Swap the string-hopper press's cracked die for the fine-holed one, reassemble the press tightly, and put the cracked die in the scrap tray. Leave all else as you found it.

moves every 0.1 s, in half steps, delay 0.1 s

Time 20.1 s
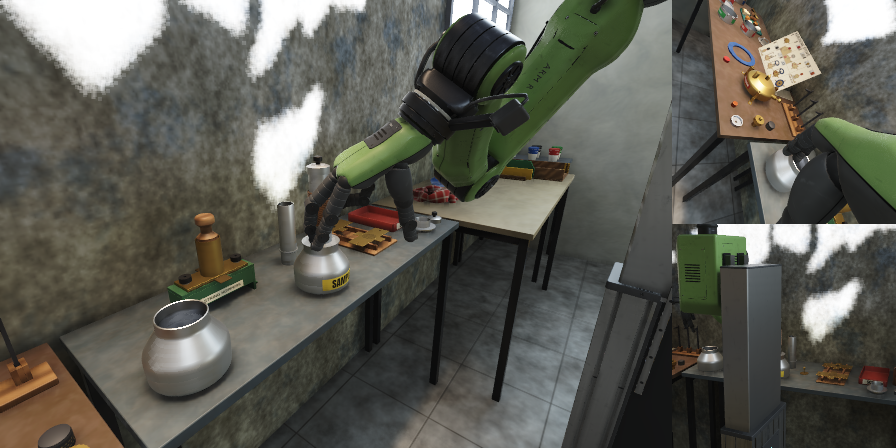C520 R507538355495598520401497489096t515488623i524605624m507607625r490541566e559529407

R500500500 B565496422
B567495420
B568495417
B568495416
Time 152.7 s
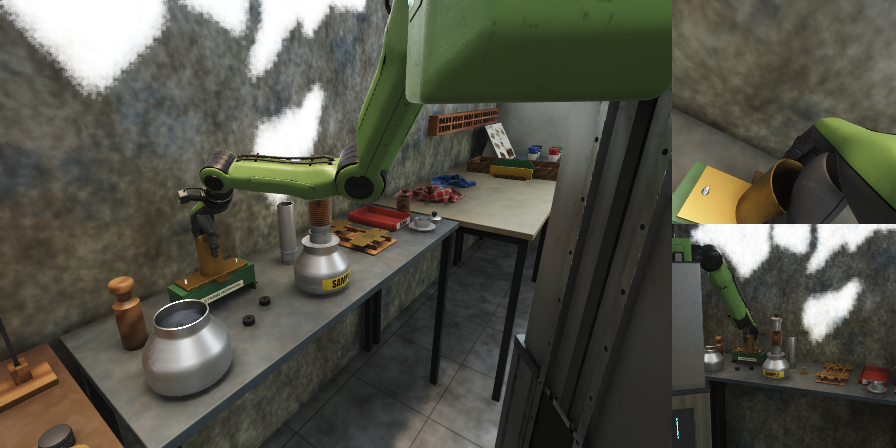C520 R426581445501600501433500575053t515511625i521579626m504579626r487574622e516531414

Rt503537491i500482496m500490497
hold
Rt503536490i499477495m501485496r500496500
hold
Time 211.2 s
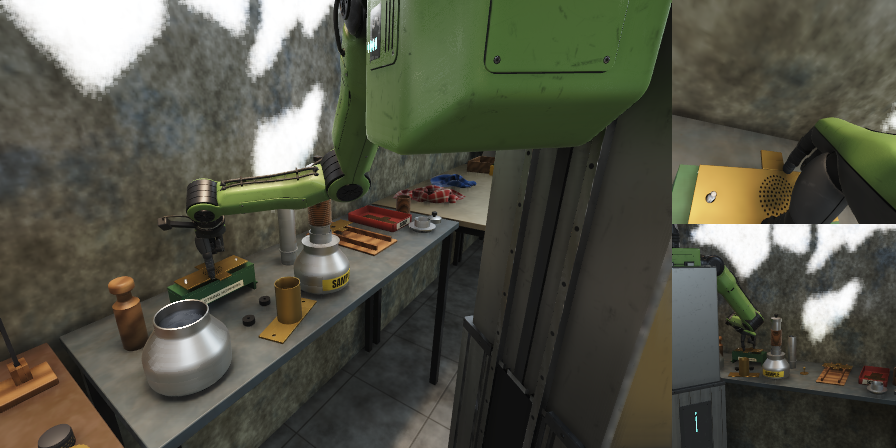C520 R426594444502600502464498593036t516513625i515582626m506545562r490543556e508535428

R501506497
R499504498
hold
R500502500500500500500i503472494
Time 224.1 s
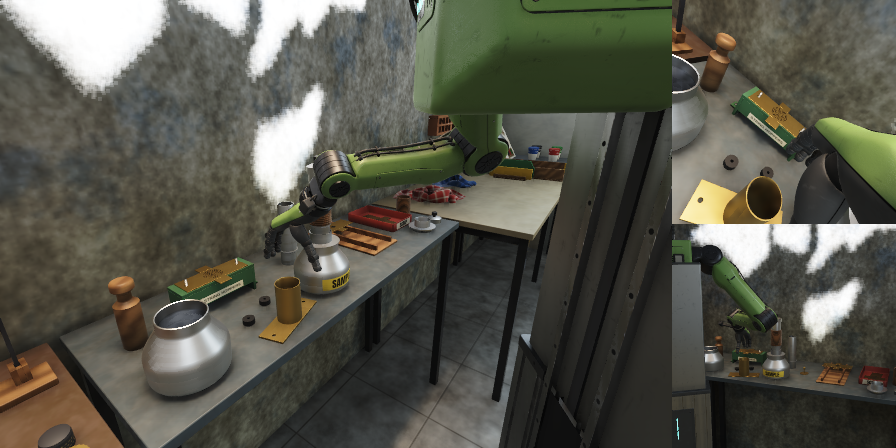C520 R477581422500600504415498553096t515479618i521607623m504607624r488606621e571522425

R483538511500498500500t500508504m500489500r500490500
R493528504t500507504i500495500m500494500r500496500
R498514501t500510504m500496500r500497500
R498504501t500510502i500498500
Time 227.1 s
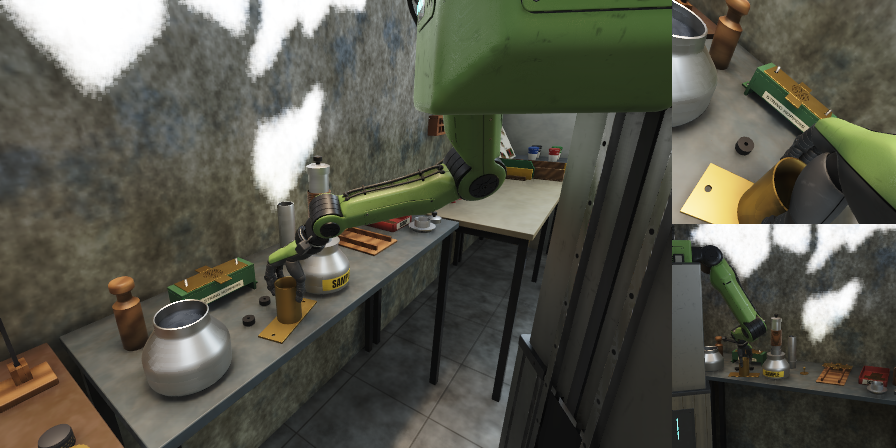C520 R475601424500600501414500551049t516515624i521579625m503579625r488575622e567531415

Rt502535490
R500496500
R500488500500502500500
R499478498500504500500
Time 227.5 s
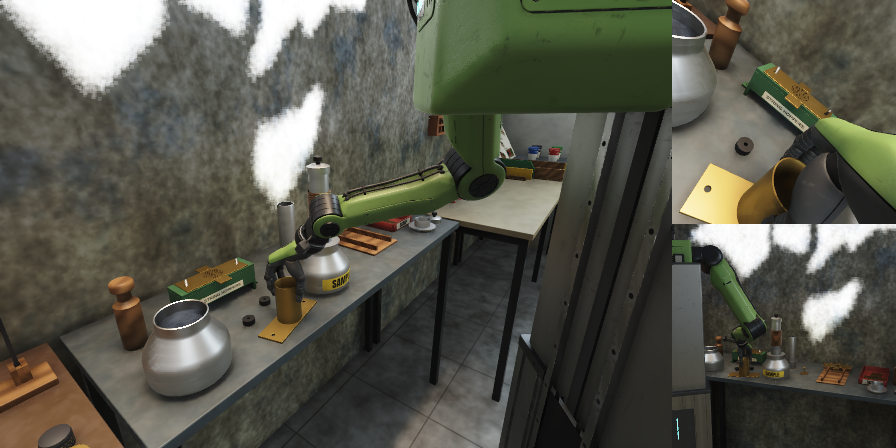C520 R475600424500600501414500551049t516514624i521578625m504579625r488572622e567531415

R498468497500506500500
R501470497
R501476497
hold
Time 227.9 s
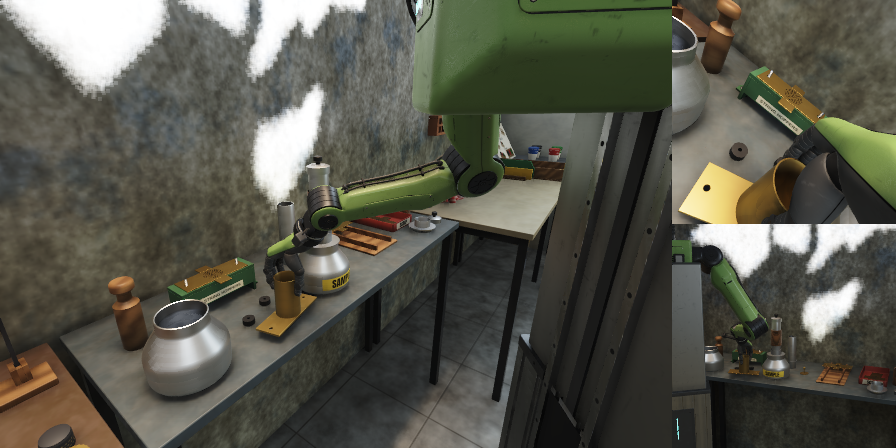C520 R475596425501600501416500554049t516514624i521578625m504579626r488572622e567530417

hold
hold
hold
hold
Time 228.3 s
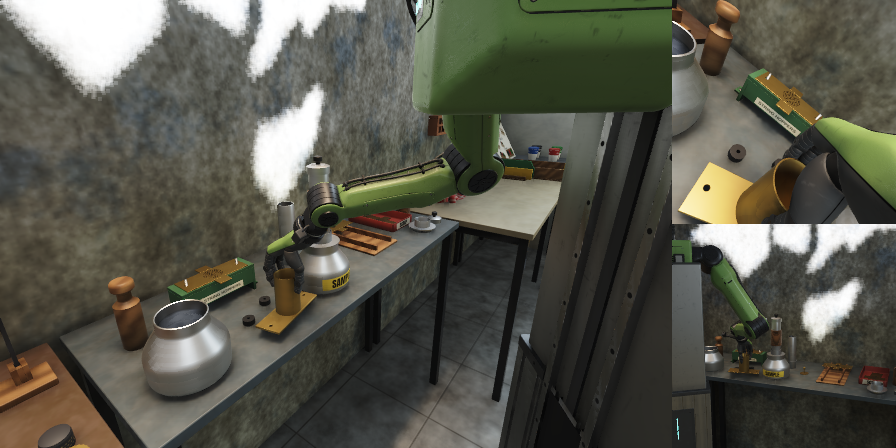C520 R475595425501600501416500554049t516514624i521578625m504579626r488572622e567529417

hold
R501496497
hold
hold
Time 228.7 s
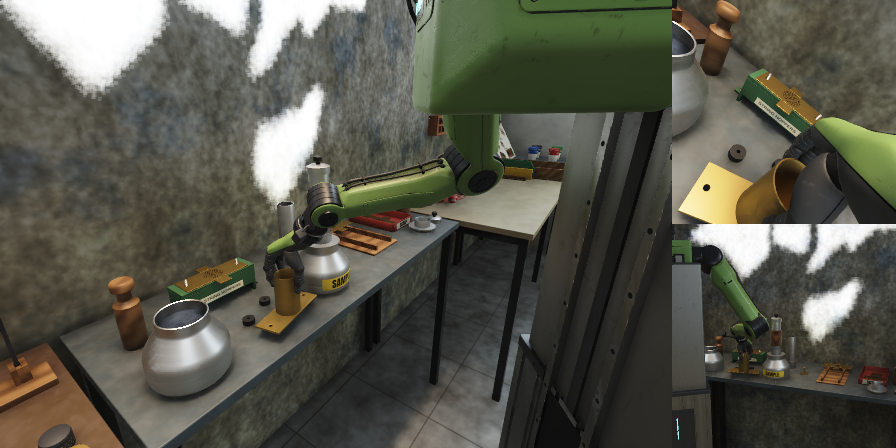C520 R475595425501600501416500554049t516514624i521578625m504579626r488572622e567529417

R492480498501502502500
R481462500503504501500
R467434505507506500500
R459412507511508498500
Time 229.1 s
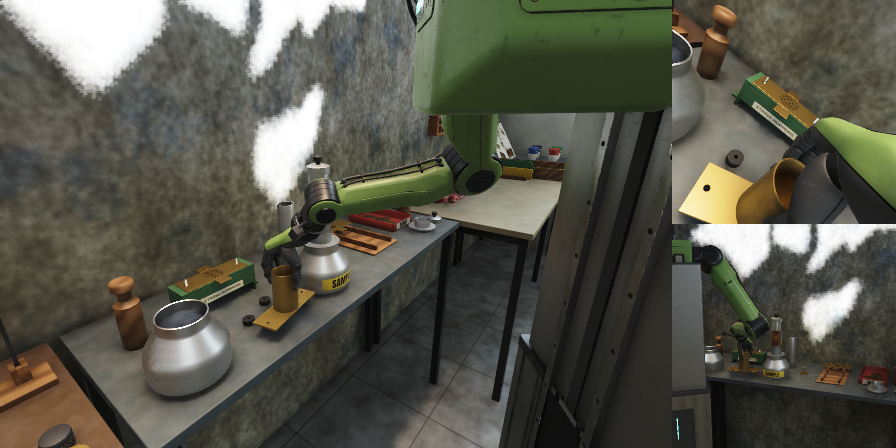C520 R473592425500600502416499555049t516514624i521578625m504579626r488572622e566529418

R455388508513510498500
R461378509513512498500t501535490
R464372511513514498500
R468374516513518498500
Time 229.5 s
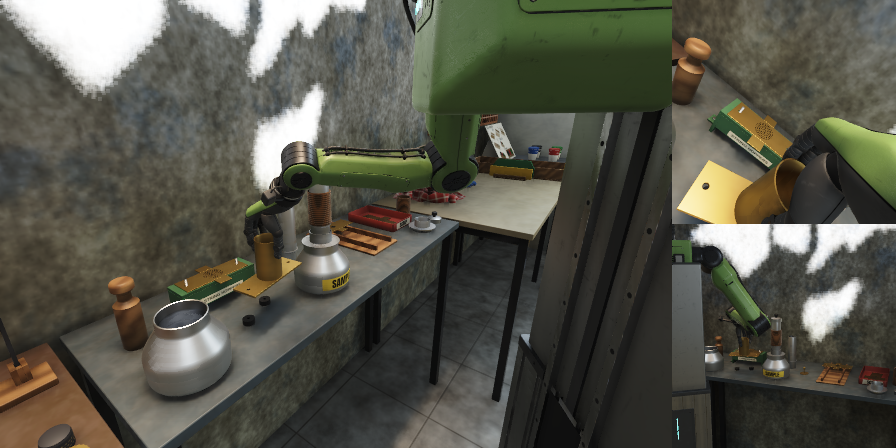C520 R464571427502600510421495561049t516514624i521578625m504579626r488572622e556529423

R455390527509520499500
R437418539506522501500
R418478546498516501500
R409534547493508500500
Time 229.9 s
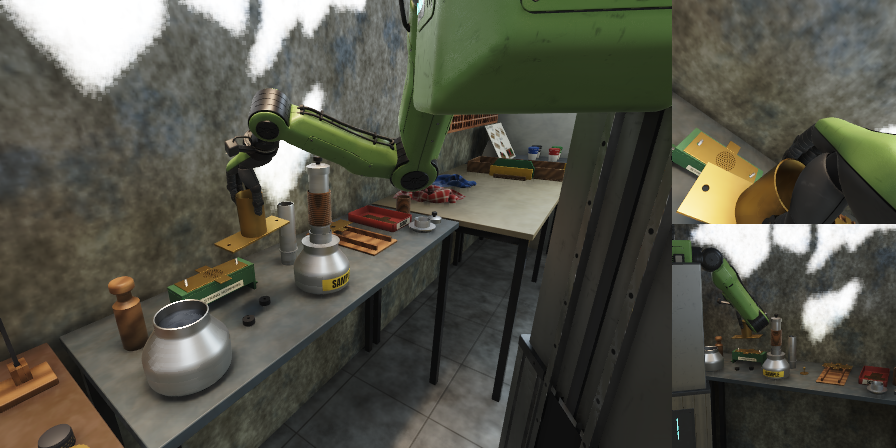C520 R452549434504599516431491572049t515514624i521578625m504579626r488572622e533529424

R410570542488502500500
R413578535488500503500
R425574525489498502500
R442564514492498503500
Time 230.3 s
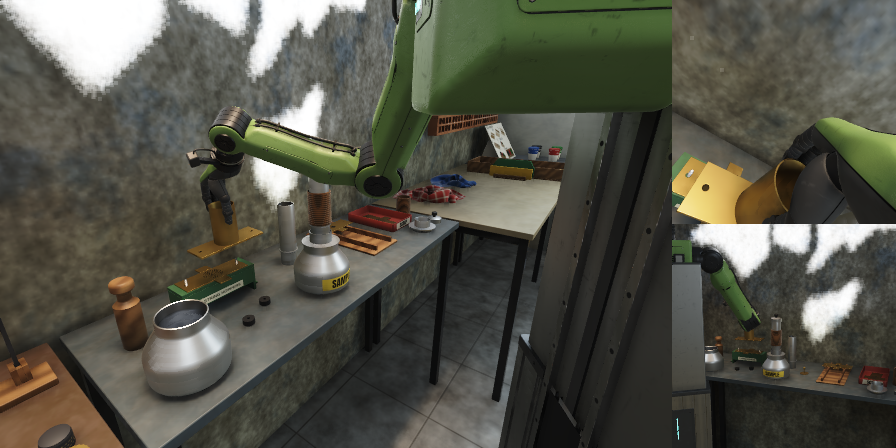C520 R434564442505600507433498574049t515514624i521578625m504579626r488572622e520531417

R458546506494498502500
R474530500495498503500
R487512499
hold
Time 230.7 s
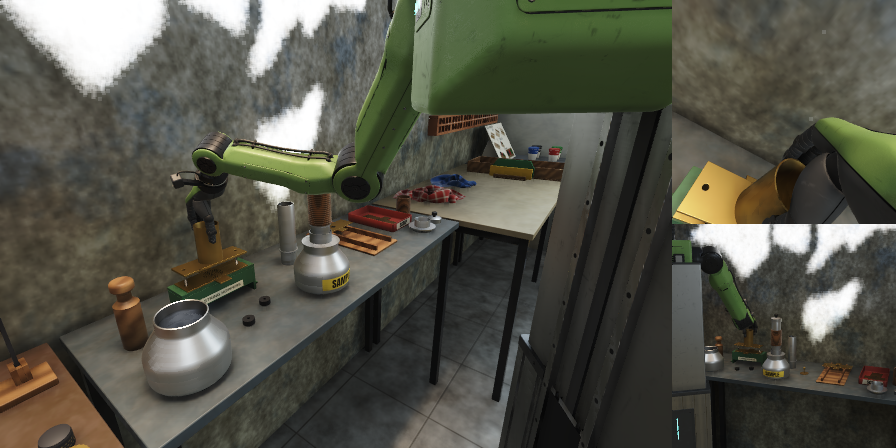C520 R426573444504600503432501573049t515514624i521578625m504579626r488572622e514531415

hold
hold
hold
hold
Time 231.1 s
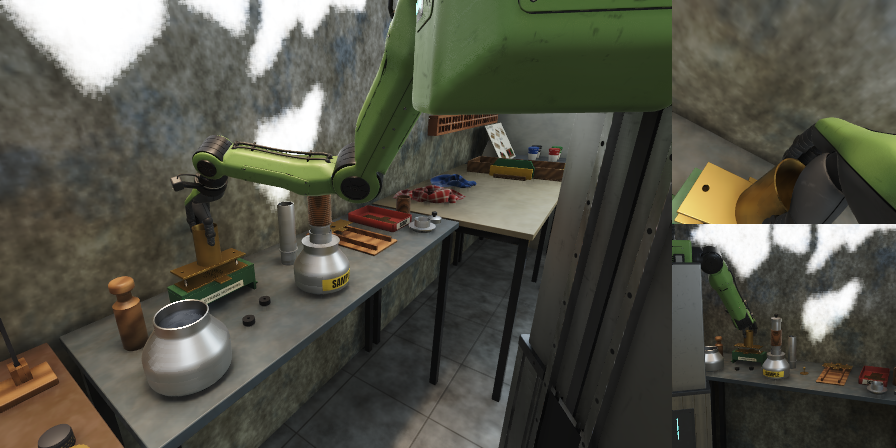C520 R425574444503600503432500573049t515514624i521578625m504579626r488572622e514531414

R502494499
hold
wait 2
R503500501m501485495
R504506502
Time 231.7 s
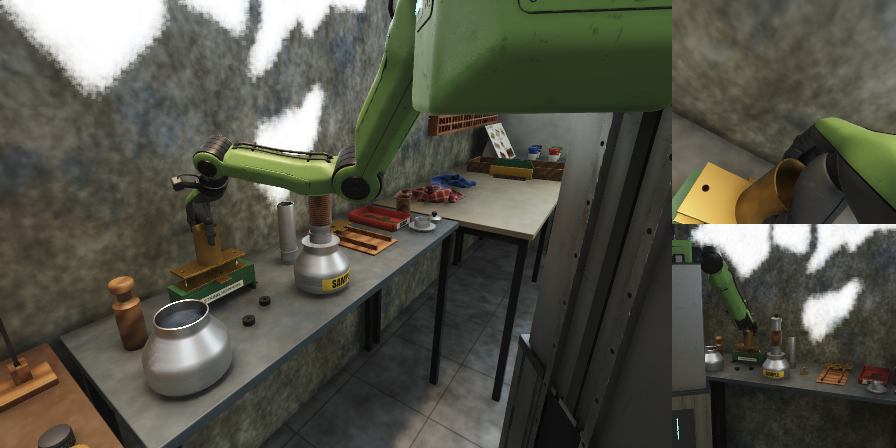C520 R425573444503600503432500573049t515514624i521578625m504579626r488572622e514531414

R504508502
R503504501
R502498499500500500500
R502496499
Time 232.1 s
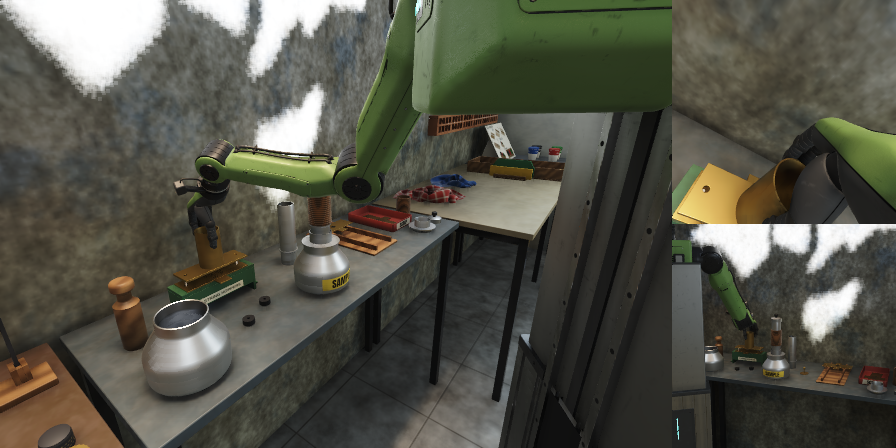C520 R426576445503600503432500573049t515514624i521578625m504579625r488572622e515531414

hold
hold
R501498497
R501502497498502501500
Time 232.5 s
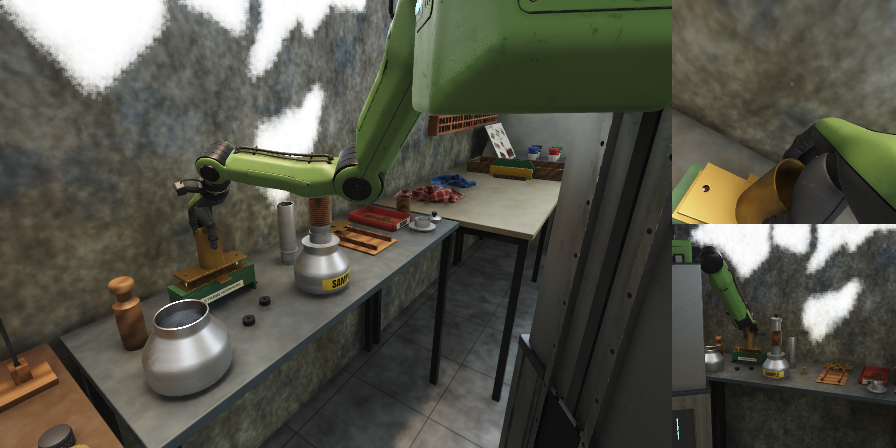C520 R426576445503600503432500573049t515514624i521578625m504579625r488572622e515531414

R501506497
R499508498
hold
hold
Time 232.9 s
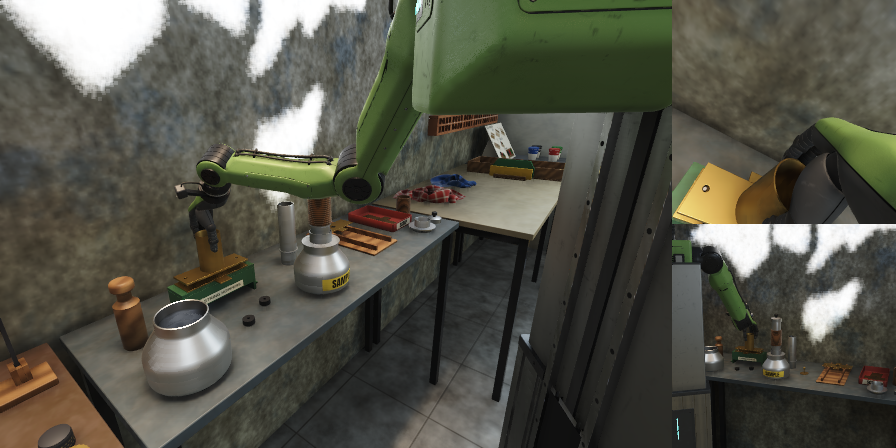C520 R426578445503600502433501574049t515514624i521578625m504579625r488572622e515532414

hold
hold
R502500499t503536491
R502506499500500500500
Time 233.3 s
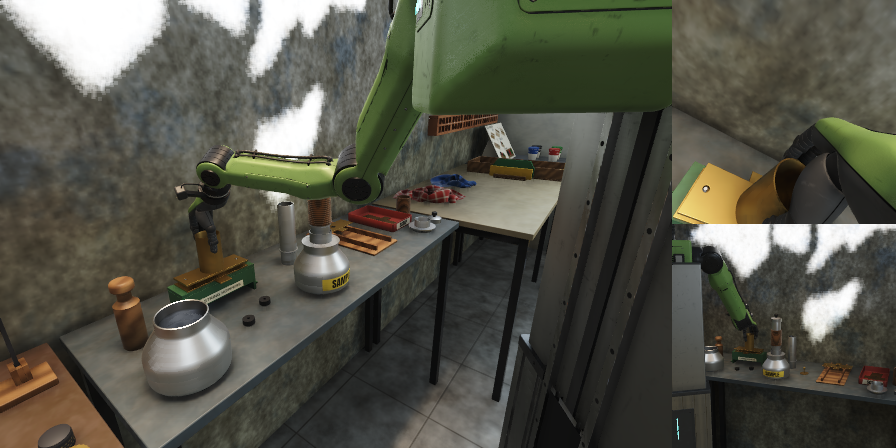C520 R426579445503600502433501574049t515514624i521578625m504579625r488572622e515532414

R502508499
R501504497
hold
R501502497500500500500t502528494i499483497m501489497
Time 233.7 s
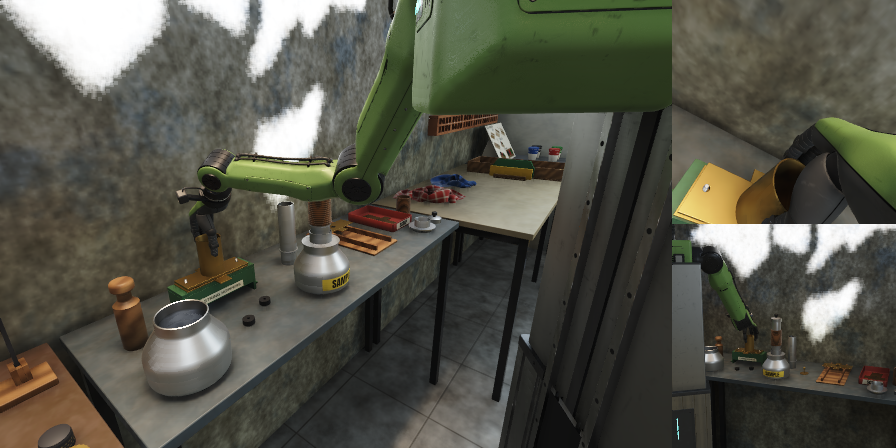C520 R426581445503600501432501574049t515514625i522578625m504578625r488572622e515532414

R502500499t500510499i499494499m500496499
Rt500499500i500501500m500501500r500501500
R502500499500500500500t500498500i500502500m500502500r500503500
Rt500498500i500503500m500503500r500504500
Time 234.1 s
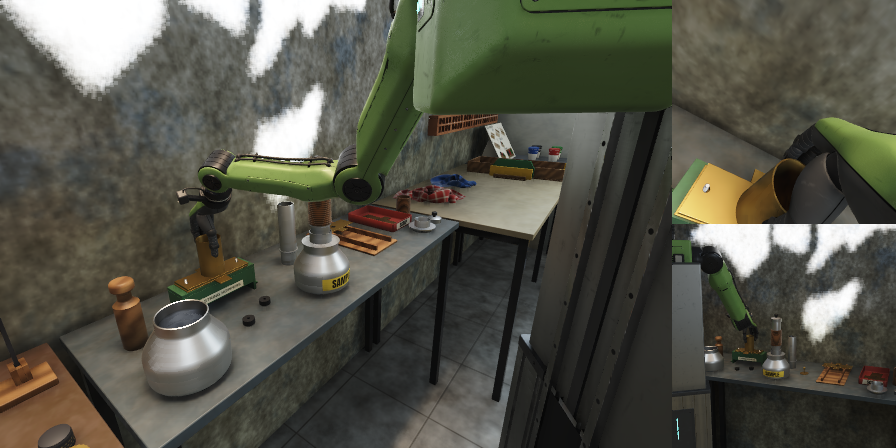C520 R426581445503600501432501574053t515511625i521579625m504580625r488572622e515532414

Rt500497499i500504500m500504500r500505500
Rt500489499i500511500m500511500r500516500
Ri500511500m500511500r500517500
Rt500493500m500507500
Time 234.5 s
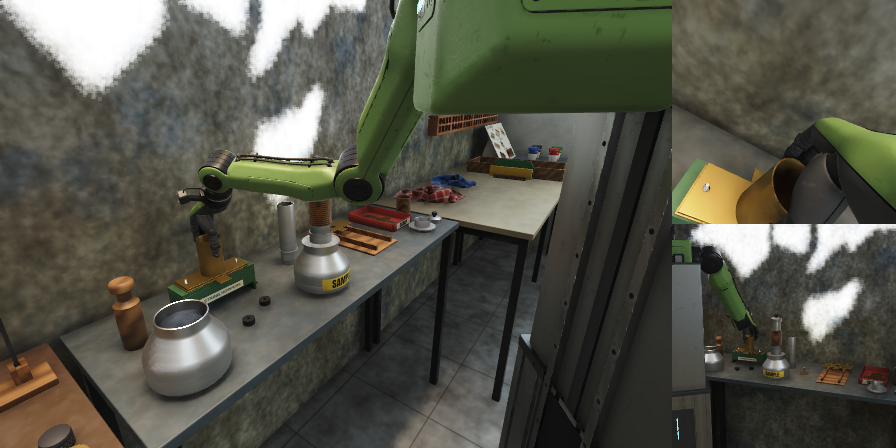C520 R426581445503600501432501574068t515504624i522588626m504588625r487584622e515532414

Rt500499501r500505499
hold
R499496498t500501500
R499494498
hold
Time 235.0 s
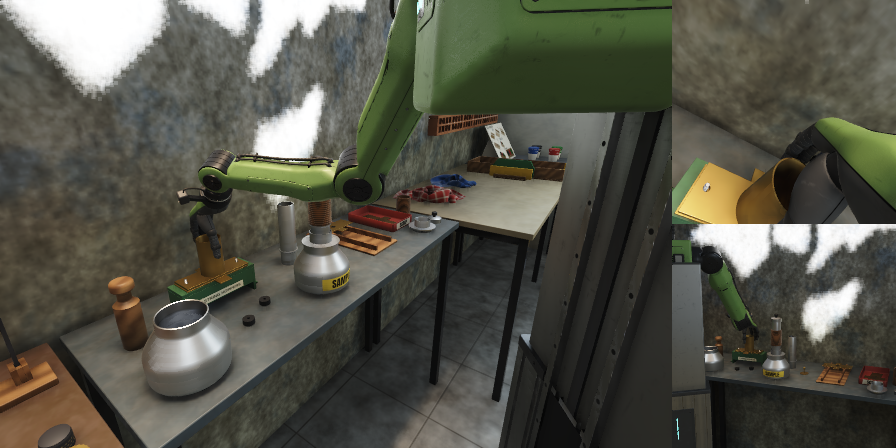C520 R426581445503600501432501574076t515501624i522592625m504592625r487593621e515532414

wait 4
R501500502
hold
hold
R500500500
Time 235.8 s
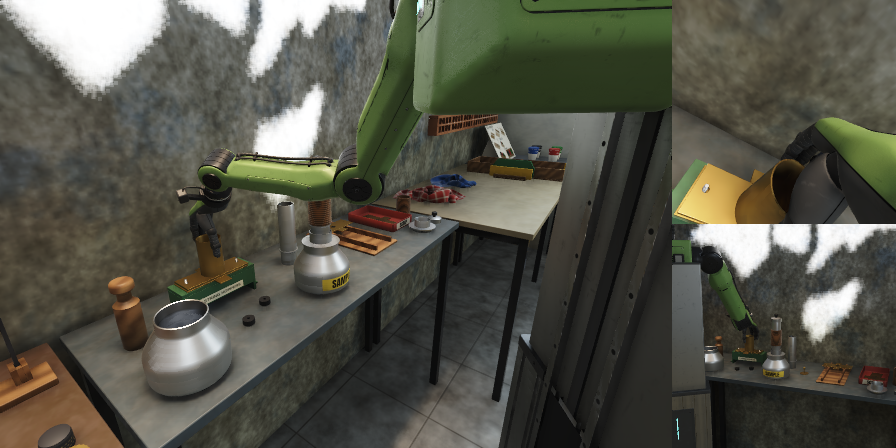C520 R426580445503600502433501574076t515501624i522592625m504592625r487593621e515532414

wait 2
R500492500
R500482500500500500500
R502468499502502499500
R501460497502502499500
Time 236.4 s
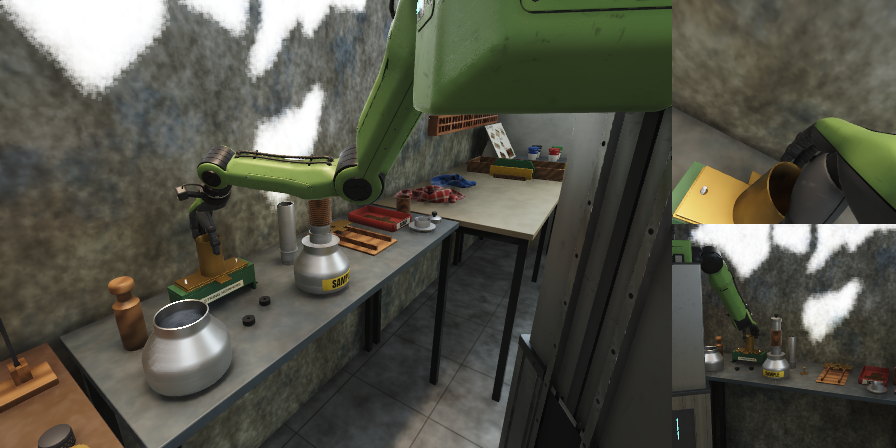C520 R426578445503600502433500574076t515501624i522592625m504592625r487593621e515532414

R499458498
R499464498502500499500
R500478500502500499500
hold
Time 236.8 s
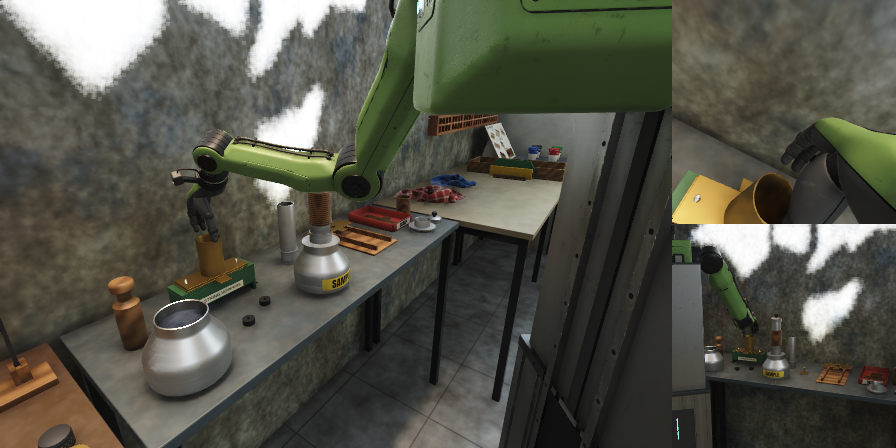C520 R426570445503600504433499575076t515501624i522592625m504592625r487593621e515531415

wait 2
Ri499500500m500499500
Rt500497500i498504500m500486497r500493500
Rt500492500i496509500m500465482r501468490
Rt500489499i495511498m501458463r502450467
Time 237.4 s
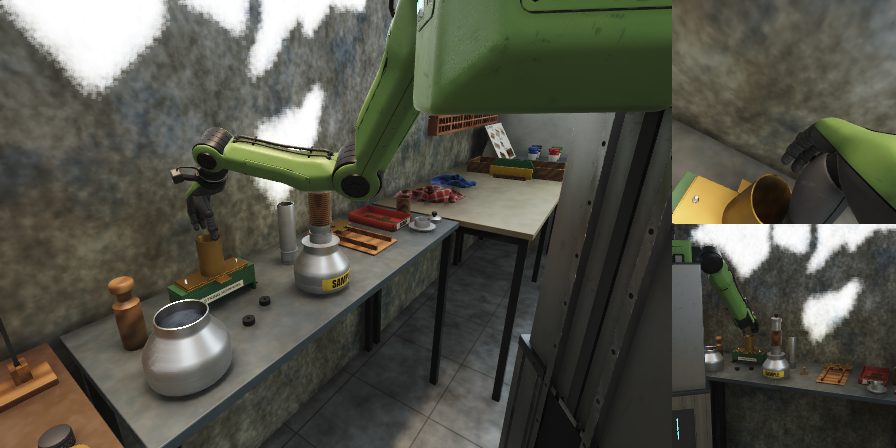C520 R426570445504600504433499575075t515501624i521594625m504588625r487591621e514531416

Rt500490499i496508498m502469455r502459450
hold
hold
Rm500499496r501499493
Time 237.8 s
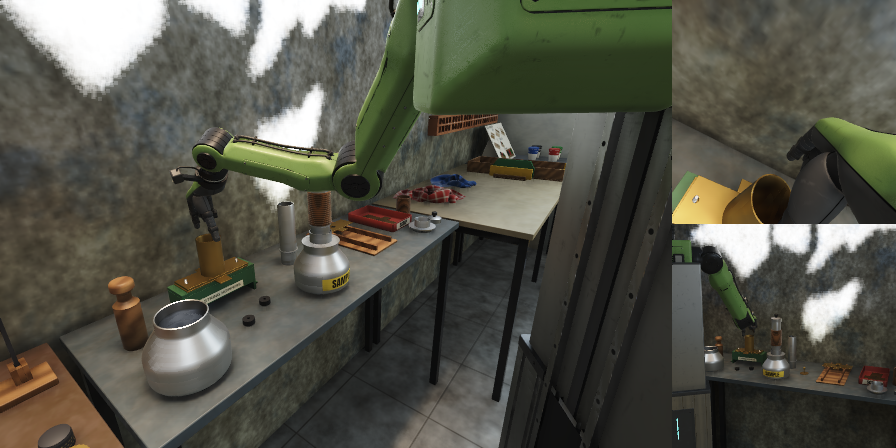C520 R426570445504600504433500575071t515488623i516603625m506544578r490540574e514531416

Rr500501495
hold
hold
R507490500502500499500t500501501i500498501
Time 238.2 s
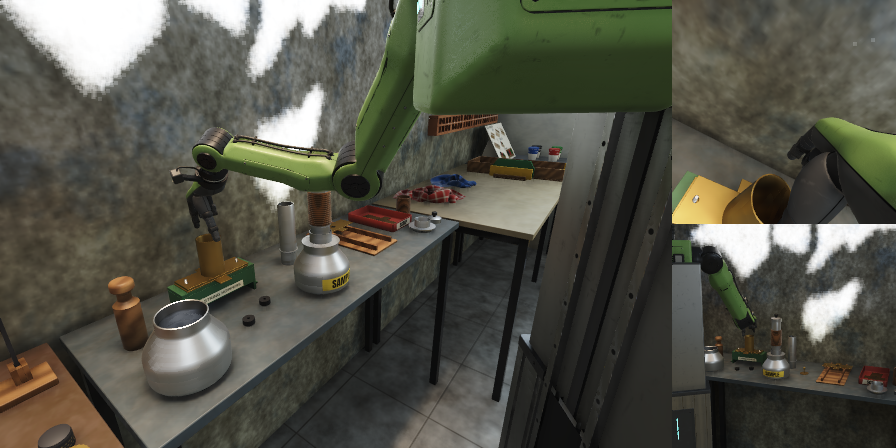C520 R426570445504600504433500575071t515488623i515604624m506543575r490540566e514531416

R521484499504500499500t500509501i500490501
R546490497509496499500t500512501i500488501
R572506493512490497500t500514501i499487500
R593518485514484496500i499488500
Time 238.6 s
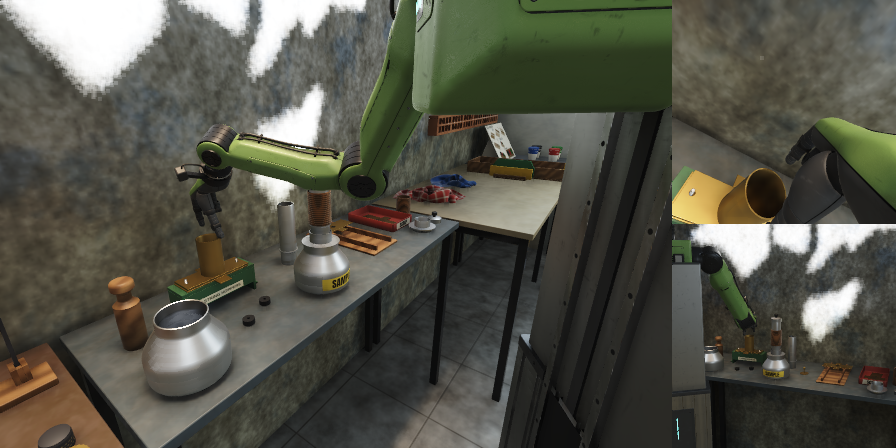C520 R430568445504600507433498574060t515494624i516595626m506543574r490541566e519531417

R601530479511478495500i500488500
R586558477508474495500t500503498i500488500
R562586478503474493500t500509500i500495500
R538604485497478495500t500511500i500496500
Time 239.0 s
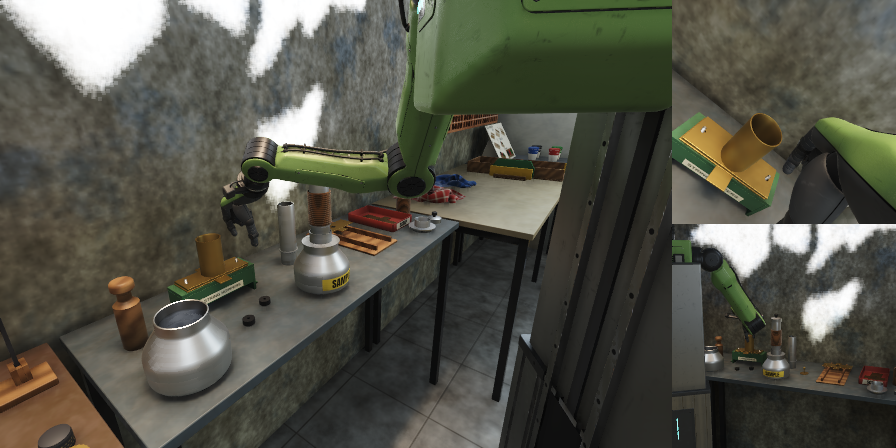C520 R450575442505599516422494562042t515505624i515580625m506543574r490541566e541532422

R522608490495482496500t500511500
R513596491496486498500t500505500i501490499m500500499r500500499
R512576492496490498500t500501500i500499500m501500500r500499500
R510552493497494499500t500505499i500494499
